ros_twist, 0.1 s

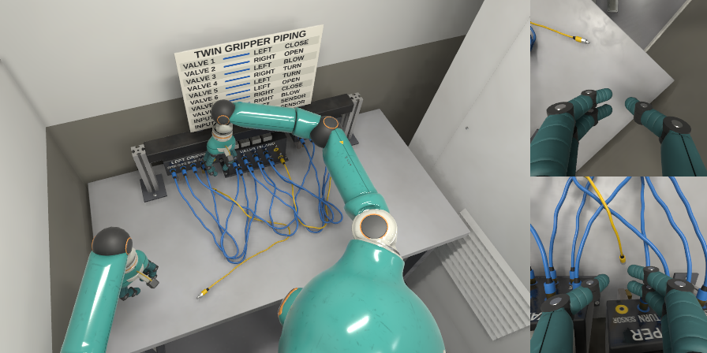R 598 -257 137, 4 16 -99, 49 86 16, 22, tips 0 -20 145, 12 19 146, -12 18 147. L 504 176 202, 1 0 -100, 0 100 0, 15, tips 0 17 146, 12 -16 146, -12 -15 147. Base. Camera 86 278 1128, 31 -49 -82, -83 -56 2

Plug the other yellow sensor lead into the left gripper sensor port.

right_twist: {linear: {x: -0.020, y: 0.018, z: -0.026}, angular: {x: 0.17, y: 0.09, z: 0.42}}
right_gripper: {position: 0.015}
right_thumb: {thumb_x: 0.000, thumb_y: 0.017, thumb_z: 0.000}
right_index: {index_x: 0.000, index_y: -0.015, index_z: 0.000}
right_middle: {middle_x: 0.000, middle_y: -0.012, middle_z: 0.001}
left_twist: {linear: {x: 0.000, y: 0.000, z: 0.000}, angular: {x: 0.00, y: 0.00, z: 0.00}}
left_gripper: {position: 0.015}
left_thumb: {thumb_x: 0.000, thumb_y: 0.000, thumb_z: 0.000}
left_index: {index_x: 0.000, index_y: 0.000, index_z: 0.000}
left_middle: {middle_x: 0.000, middle_y: 0.000, middle_z: 0.000}
cmd_vel: {linear: {x: 0.000, y: 0.000}, angular: {z: 0.00}}
